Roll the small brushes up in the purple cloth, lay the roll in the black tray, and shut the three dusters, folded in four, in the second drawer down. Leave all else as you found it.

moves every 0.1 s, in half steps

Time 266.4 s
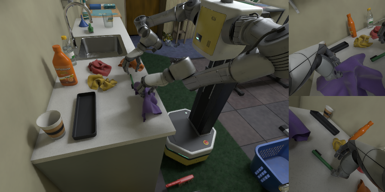C542 R481629456494600497410493456044t514521634i525581635m506581635r488581632e495587558 L499621393474595519595523519018t514474635i525439636m506439635r488439632e581534328

R514484482500494502500 L470526498499502494500t502480495
R514486482499496504500 L470526496499500494500t502480495
R516488483497496504500 L470526496501500494500t502480495
R515490487498494502500 L470526496499500494500t502480495
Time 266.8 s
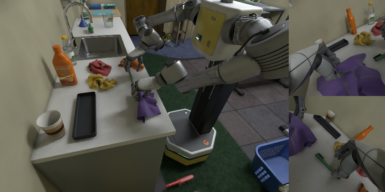C542 R483626452492600496412491453044t514521634i525581635m506581635r488581632e494586554 L493627392478596519597518518018t514474635i525439636m506439635r488439632e575536330

R512490488500494502500 L470524496497500493500t502480495
R512492488500494502500 L470524498495500493500t502480495
R512494490500494502500 L468524498495500493500t502480495e459494523
R512494490500494500500 L468524496495498493500t502480495e456492526
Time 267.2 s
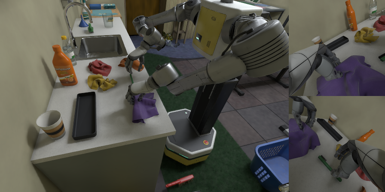C542 R486624449491599495414490449044t514521634i525581635m506581635r488581632e493586552 L486632391484597517598513518018t514474635i525439636m506439635r488439632e567536333

R512494492498494500500 L469524494495498495500t502480495
R510496492498496502500 L474520497495500495500t502480495
R509498496 L480516500497500495500t502480495
R507498497500498500500 L488508500t502480495e486502510
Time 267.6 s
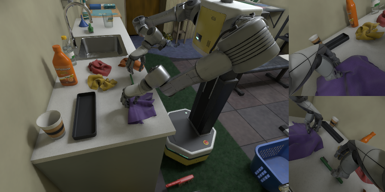C542 R487623447491599494416489447044t514521634i525581635m506581635r488581632e493586550 L480636389488598514598509518018t514474635i525439636m506439635r488439632e561536337

Lt502480495e495504503
Lt502480495
Lt502480495
L502502502498500500500t502480495
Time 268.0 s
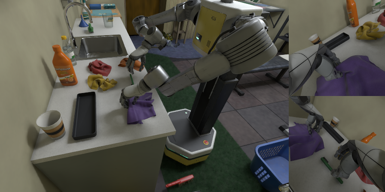C542 R488623447491599494416489446044t514521634i525581635m506581635r488581632e492586550 L480637389488598514598509518018t514474635i525439636m506439635r488439632e561537337

Lt502480495
Lt502480495
Lt502480495
Lt502480495
Lt502480495
Lt502480495
